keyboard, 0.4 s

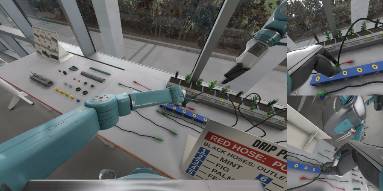R 341 274 320, -12 98 13, -75 0 -66, 23, tips 15 20 124, 15 73 125, 7 44 74. L 243 500 355, 41 90 -11, -21 -2 -98, 3, tips 15 -34 124, 16 -58 126, 7 -45 63. Base. Head 0 50. Camera 606, 0 77 64, 100 0 0

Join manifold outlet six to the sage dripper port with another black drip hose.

R> x1 L> a6 w3 q1 x3 B 0 -1 -0.5
